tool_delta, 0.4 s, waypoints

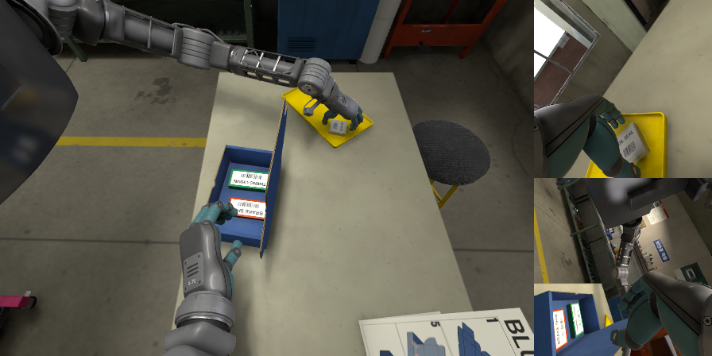R -72 411 130, 33 74 59, -49 -39 78, 34, tips 15 22 124, 20 71 125, 4 72 125, -12 72 121. L 225 633 565, 6 97 25, -97 0 24, 72, tips 15 -3 124, 21 -90 125, 4 -90 125, -12 -91 122. Base. Camera 667, -2 87 50, 100 2 0

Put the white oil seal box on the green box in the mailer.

R499500500499500499499t500499500i500500500m500500500r500500500 L504500515500500500499t500500500i500501500m500500500r500500500 B500500500
